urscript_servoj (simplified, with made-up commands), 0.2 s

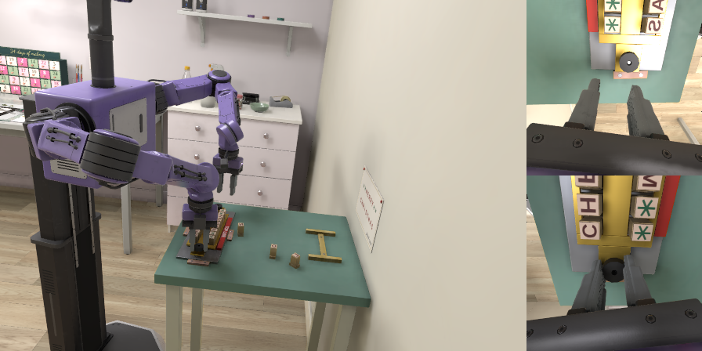R joints 102 35 59 119 65 76 -50, 393 -96 40, 0 0 -100, 94 35 0, 26. L joints 110 60 57 131 63 86 -48, 376 199 89, 0 0 -100, -100 3 0, 37. Torso joints 831. Base. Camera 730 -1012 666, -17 91 -38, 97 22 10
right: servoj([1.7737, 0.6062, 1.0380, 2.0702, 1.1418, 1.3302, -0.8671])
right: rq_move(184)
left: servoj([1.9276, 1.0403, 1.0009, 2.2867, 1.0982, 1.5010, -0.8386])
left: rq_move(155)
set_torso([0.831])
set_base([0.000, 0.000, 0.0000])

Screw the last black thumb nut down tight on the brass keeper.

right: servoj([1.7123, 0.6297, 1.0983, 2.0673, 1.0847, 1.3932, -0.3003])
right: rq_move(255)
left: servoj([1.9289, 1.0409, 1.0014, 2.2870, 1.0991, 1.5023, -0.8398])
set_base([0.000, 0.000, 0.0001])
